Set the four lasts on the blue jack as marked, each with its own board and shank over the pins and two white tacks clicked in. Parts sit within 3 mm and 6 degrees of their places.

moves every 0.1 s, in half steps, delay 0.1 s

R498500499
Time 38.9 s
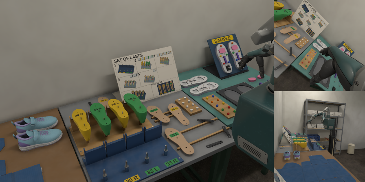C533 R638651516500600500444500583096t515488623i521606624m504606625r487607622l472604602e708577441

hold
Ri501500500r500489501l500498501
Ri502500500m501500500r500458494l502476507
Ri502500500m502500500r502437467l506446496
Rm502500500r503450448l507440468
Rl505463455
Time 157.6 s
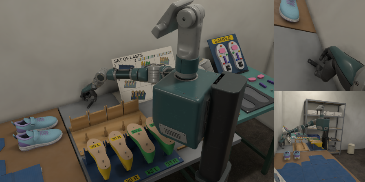C533 R425724564500600500404500528008t517531606i518563608m506544574r490540566l478539559e526662533

R501520498
R501514498
R501512498
R501510496
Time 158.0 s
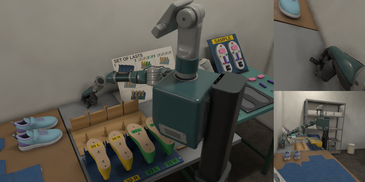C533 R425729564500600500404500528008t517531606i518563608m506544574r490540566l478539559e525664531

R501504496
hold
Rt500503500i500497501
Rt500505500i500496501
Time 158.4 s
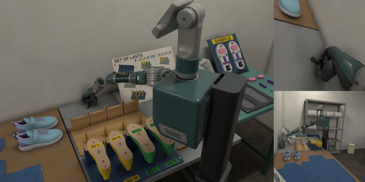C533 R425730564500600500404500528008t517531606i518563607m506544574r490540566l478539559e524664531

Ri500496501
Ri500495500
Rt500500499i500498499r500500499
Rt501502498i501496498m500500497r500501498l500500498
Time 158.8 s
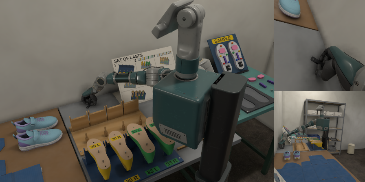C533 R424729564500600500404500528004t517533607i518560608m506544574r490540566l478539559e524664531

Rt501505497i501495497r500500497l501500497
Rm500500497r500500497
Rt501507497i501494497m500500497r500500497l501501497
Rm500500497r500500497
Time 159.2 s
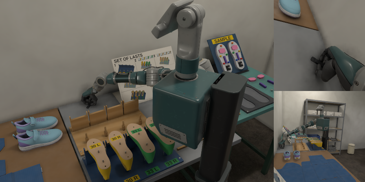C533 R424730564500600500404500528004t517533606i518560607m506544571r490540563l479539557e524664531

Rm500500497r500500497l500501498
Ri501494498m500500497r500501497l500500498
hold
R503500497m500500497r500501497l500501498
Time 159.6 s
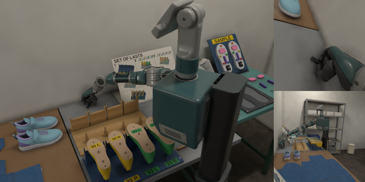C533 R424730564500600500404500528004t517533606i518560607m506544567r490541559l479540554e524664531

R501486498
R501468498m500500497r500501498l500501498
R501444496
R502428485
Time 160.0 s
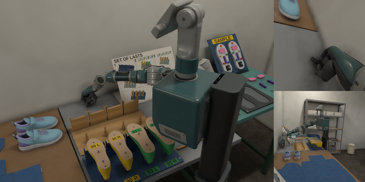C533 R424725564500600500404500528004t518533606i518560608m507544564r490542557l478541551e525663532

R509420465500496500500i501494497m500501499r500501499l500501500e528474528
R516424440500492500500e537476530
R521434422498488500500
R523442413498486499500
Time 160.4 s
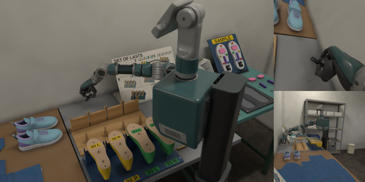C533 R427709555500600501403500524004t518533606i518560608m506545562r490543556l478542551e532658538

R524452407498486499500
R523458403498484499500
R524464401496484499500
R524466401496484501500
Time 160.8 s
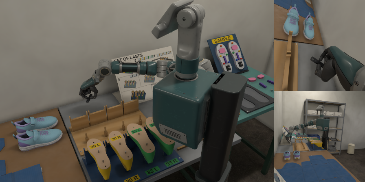C533 R432699536500600500401500513004t518533606i518560608m506545562r490543556l478542551e538657541

R526470400498484500500
R525474398498484499500
R525478398498484499500
R525478396498484499500e491498498
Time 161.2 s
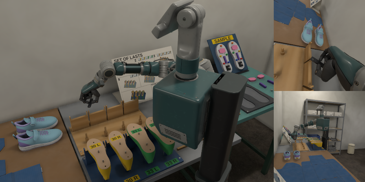C533 R438693514499600498400499501004t518533606i518560608m506545562r490543556l478542551e540658541

R525480396498484499500
R525482398498484499500
R527484398496484499500
R527484398496484499500
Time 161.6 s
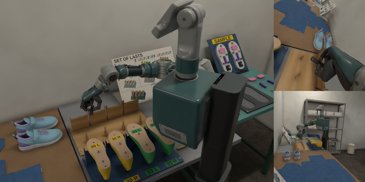C533 R443688492500600497401500490004t518533606i518560608m506545562r490543556l478542551e537658540

R525488398498484499500
R525490396498484499500
R525492396498484499500
R527494396498484499500
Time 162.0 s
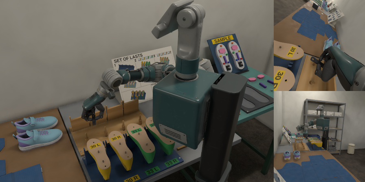C533 R449686470501600494402500478004t518533606i518560608m506545562r490543556l478542551e530660536

R527498396498484499500e455508470
R527502396498484500500
R525506398500484500500
R526512400500484498500
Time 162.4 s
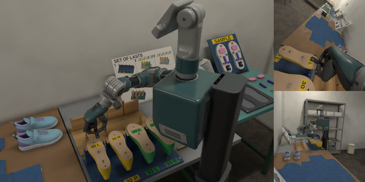C533 R455686448502600493406500466004t518533606i518560608m506545562r490543556l478542551e520663529

R523522405498486499500
R521530420498488500500
R514534449498492500500
R508532475
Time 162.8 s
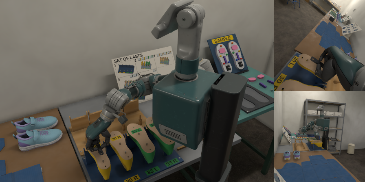C533 R460691430503600493410500457004t518533606i518560608m506545562r490543556l478542551e511668518

R504518491t500506497i501493496
hold
hold
R500500498
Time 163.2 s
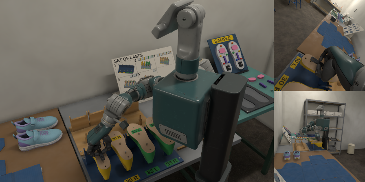C533 R460694428503600492410500457005t518533607i518560608m506545562r490543556l478542551e512671516

R500504498502498500500
R500506498504496501500
R501506498504496501500
R501508498502496501500
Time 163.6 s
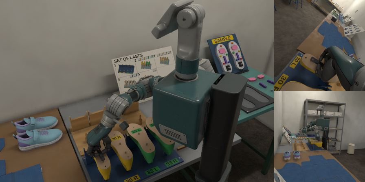C533 R460695428503600494411500455005t518533607i518560608m506545562r490543556l478542551e512670516

R501510498
R500510498
R500510498
R500510498
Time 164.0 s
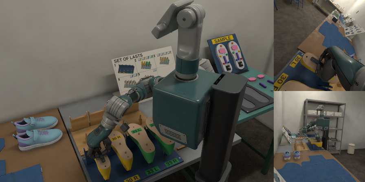C533 R460697428503600495411500453005t518533607i518560608m506545562r490543556l478542551e512671516

R501510498
R501508498
R501506498
hold
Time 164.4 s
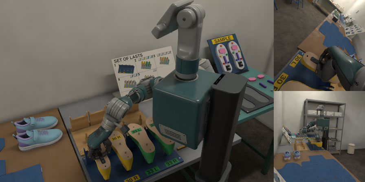C533 R460699428503600494411500454005t518533606i518560608m506545562r490543556l478542551e513672516

R501500498
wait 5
Rt500505498i501494497
Rt500502499i501497499
Rt500499500i500501500
hold
Rt500498500i499502500
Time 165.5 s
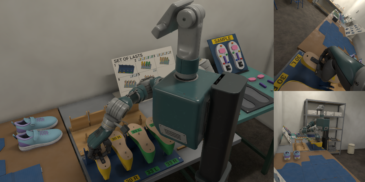C533 R460699428503600495411500454005t518532606i518560608m506545562r490543556l478542551e513672516

Rt500497500i499504500m500499503r500499502l500499502
Rt500498500m500499506r500499504l500499503
Rl501497504
Rm500500506r500499506l501499503
R500488498m500500506l500500503
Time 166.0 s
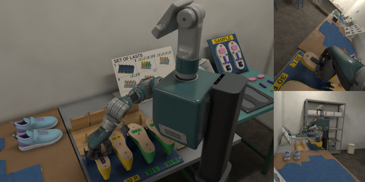C533 R460699428503600494411500454009t518530606i518564608m506544568r490542559l478541554e513672516

R500474498r500499505l500500503
R499468496r500500502l500500502
R499470496m500500501r500500502l500500502
R501480498
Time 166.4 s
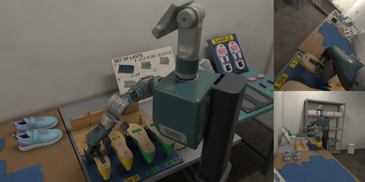C533 R460694428503600494411500454009t518530606i518564608m507544573r490540565l478540558e511670516

hold
R501498498l501499501
hold
hold
B498499496
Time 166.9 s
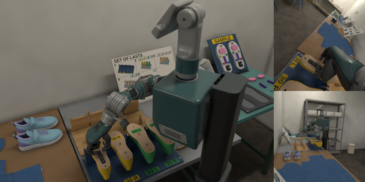C533 R460692428503600494411500454009t518530606i518564608m507543574r490540566l479539560e510669516

B492497486
B484494474
B475491462
B469489451
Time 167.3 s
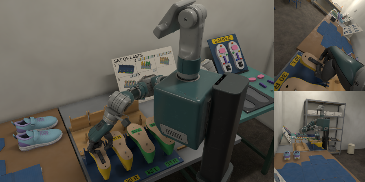C533 R463692431503600494410500457009t518530606i518564608m507543574r490540566l479539560e517669516

B463487441
B459486434
B455486429
B453486425
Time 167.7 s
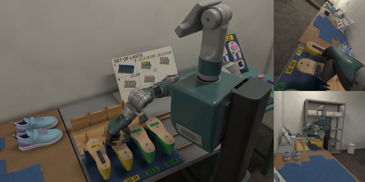C533 R482692440502600494404500473009t518530606i518564608m507543574r490540566l479539560e549669516

B452485423
B453485424
B455485427
B458486432
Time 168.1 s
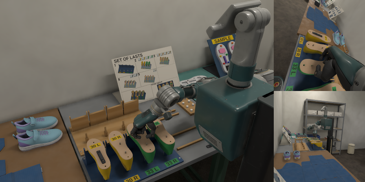C533 R508692448500600494400500496009t518530606i518564608m507543574r490540566l479539560e591669506

B462487439
B467489447
B473491457
B480493468
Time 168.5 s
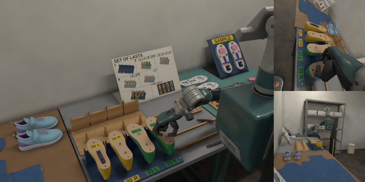C533 R530692449499600494401500515009t518530606i518564608m507543574r490540566l479539560e622669490

B488496480
B496498492
hold
hold
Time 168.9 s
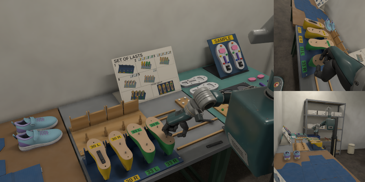C533 R538692449498600494402500522009t518530606i518564608m507543574r490540566l479539560e633669483

hold
hold
hold
hold
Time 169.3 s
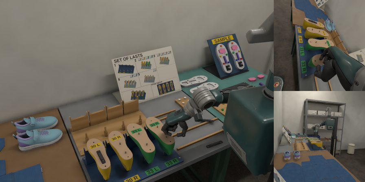C533 R537692449498600494402500522009t518530606i518564608m507543574r490540566l479539560e633669484

hold
R516502504500508500500t500501500
R536506513502518500500t500503499i500497499m500500499r500500499l500500499
R555516521502528500500t500501500i500499500m500500501r499500500l501500500
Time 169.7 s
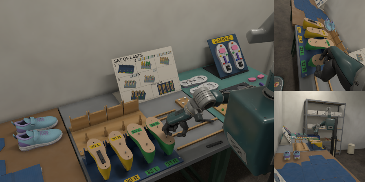C533 R539692450498600494403500524009t518530606i518564608m507543574r490540566l479539560e634669484

R566528524502534500500l500500501
R571534525502536500500l500500501
R569536528503536497500
R569538528503536497500
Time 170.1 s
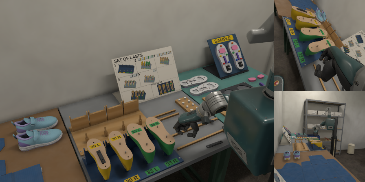C533 R552697455497600496411499546007t518531606i518563608m507543574r490540566l479539560e648674481

R569540526501536498500
R569540526501536498500e572508473
R569540526503536497500
R569540528503536497500
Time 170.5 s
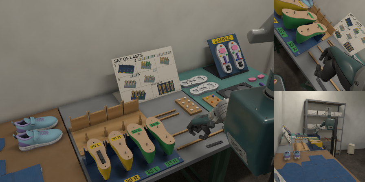C533 R568706462497600497427500569008t518531606i518563608m507543574r490540566l479539560e664677475

R569540526501536498500
R567540526501534498500
R565540527503532497500e556494469
R551532522503528497500e542494477
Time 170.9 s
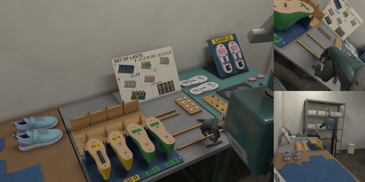C533 R583715468498600499448500586008t518531606i518563608m507543574r490540566l479539560e678678467

R535522514501520498500e528496482
R516510504e514498490
R504502499e508498498
R500500498500500500500
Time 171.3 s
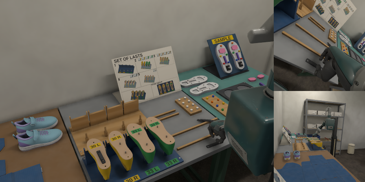C533 R592720472499600500462500592008t518531606i518563608m507543574r490540566l479539560e684677463

hold
R498502499
R498512499
R498524500
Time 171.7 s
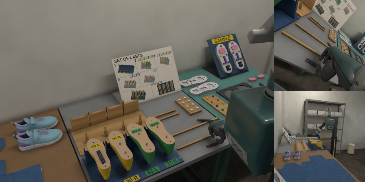C533 R592720472499600500462500592008t518531606i518563608m507543574r490540566l479539560e684677463

R500532500
R500532498
R500524498
R498516499
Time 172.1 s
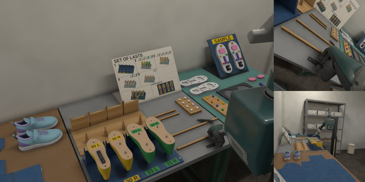C533 R592727472499600500462500592008t518531606i518563608m507543574r490540566l479539560e685679461

R498512499
R499512496
hold
hold
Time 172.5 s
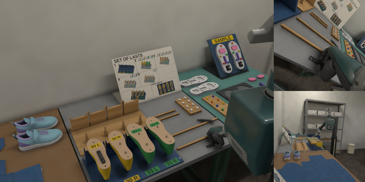C533 R592729472499600500462499592007t518531606i518563607m507543574r490540566l479539560e685680460

Rt500503500i500498501
Rt500505500i500496501
hold
Ri501496500
Rt500499499i500499499m500500499l500500499
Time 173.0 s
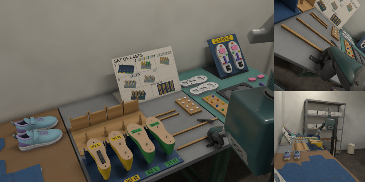C533 R592729472499600500462499592003t518534606i518561608m507543574r490540566l479539560e685680460

Rt500502498i500497498m500500497r500500498l500500498
Rt501504497i501495497r500500497l501500497
Ri501495499m500500497
R500504498t501505498m500500497r500500497l501501497
